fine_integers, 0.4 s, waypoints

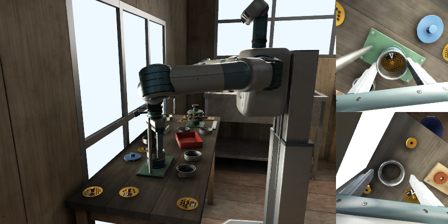R 570 -737 858, -1 0 -100, -96 -26 1, 106. L 517 128 874, 0 0 -100, 50 -86 0, 85. Base. Camera 324 1200 1323, 12 -97 -23, -99 -12 -1
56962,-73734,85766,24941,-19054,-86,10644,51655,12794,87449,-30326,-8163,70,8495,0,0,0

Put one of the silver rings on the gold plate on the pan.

56962,-73728,85774,24942,-19052,-86,10644,51595,12700,86452,-30328,-8161,68,7457,-7,-6,0
